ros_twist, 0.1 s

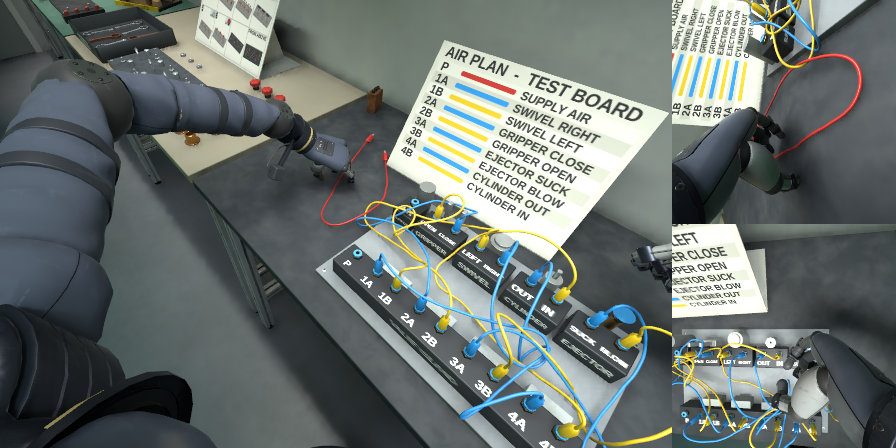R 494 -196 183, -19 76 -63, 53 -46 -71, 7, tips 17 32 107, 18 63 107, 7 44 74, -10 40 66, -22 39 60. L 665 301 2, 37 10 -93, -27 96 -1, 37, tips 12 -12 125, 14 -84 126, 6 -44 69, -10 -40 62, -21 -41 56. Base. Head 26 49. Camera 120 34 528, 59 29 -75, 44 -90 0

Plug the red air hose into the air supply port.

right_twist: {linear: {x: 0.000, y: 0.000, z: 0.000}, angular: {x: 0.00, y: 0.00, z: 0.00}}
right_gripper: {position: 0.007}
right_thumb: {thumb_x: 0.000, thumb_y: 0.000, thumb_z: 0.000}
right_index: {index_x: 0.000, index_y: 0.000, index_z: 0.000}
right_middle: {middle_x: 0.000, middle_y: 0.000, middle_z: 0.000}
right_ring: {ring_x: 0.000, ring_y: 0.000, ring_z: 0.000}
right_little: {little_x: 0.000, little_y: 0.000, little_z: 0.000}
left_twist: {linear: {x: -0.050, y: -0.012, z: 0.158}, angular: {x: 0.00, y: 0.00, z: 0.00}}
left_gripper: {position: 0.038}
left_thumb: {thumb_x: 0.003, thumb_y: 0.028, thumb_z: -0.002}
left_index: {index_x: -0.001, index_y: -0.027, index_z: -0.002}
left_middle: {middle_x: -0.002, middle_y: 0.000, middle_z: -0.019}
left_ring: {ring_x: 0.000, ring_y: 0.000, ring_z: 0.000}
left_little: {little_x: 0.000, little_y: 0.000, little_z: 0.000}
cmd_vel: {linear: {x: 0.000, y: 0.000}, angular: {z: 0.00}}
head: {pan: 0.00, tilt: 0.00}
